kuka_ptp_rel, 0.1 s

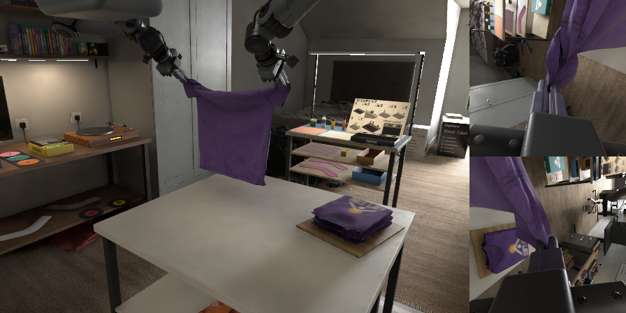R joints 81 70 -116 135 -14 -61 21, 461 -256 496, 76 0 -65, 65 0 76, 4. L joints 48 59 -76 134 -33 -72 24, 461 192 495, 77 0 -64, -64 0 -77, 3. Torso joints 784. Base. Camera -499 -773 577, 77 57 -29, 60 -80 1

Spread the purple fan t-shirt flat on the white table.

R: PTP_REL {A1 -0.91, A2 -1.00, A3 -1.41, A4 -1.24, A5 4.37, A6 0.12, A7 -2.93}
R: GRIP(0.0)
L: PTP_REL {A1 0.96, A2 -0.13, A3 -4.46, A4 -1.12, A5 9.64, A6 0.55, A7 -7.00}
L: GRIP(0.0)
